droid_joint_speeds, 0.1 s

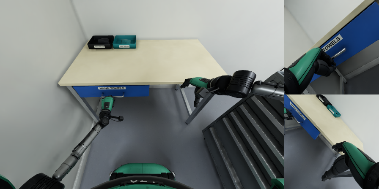R joints 107 82 -116 130 50 -44 48, 451 -232 900, 8 2 -100, 95 30 8, 96, tips 15 -12 123, 21 106 124, 4 106 125, -13 107 122, -28 105 102. L joints 10 17 -22 71 69 21 -47, 584 215 678, 71 2 -70, -70 0 -71, 0, tips 15 -37 124, 21 -47 125, 4 -42 121, -12 -47 120, -27 -53 110. Torso joints 249. Base. Head 0 44. Camera 130 1 1297, 63 0 -77, 0 -100 0

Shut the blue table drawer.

[0.00, 0.00, 0.00, 0.00, 0.00, 0.00, 0.00, 0.00, 0.000, 0.000, 0.000, 0.000, 0.000, 0.000, 0.000, 0.000, 0.000, 0.000, 0.000, 0.000, 0.000, 0.000, 0.000, 0.04, 0.00, -0.01, -0.04, -0.01, 0.00, 0.02, 1.00, 0.000, 0.000, 0.000, 0.000, 0.000, 0.000, 0.000, 0.000, 0.000, 0.000, 0.000, 0.000, 0.000, 0.000, 0.000, 0.000, 0.000, 0.000, 0.00, 0.00, 0.00]
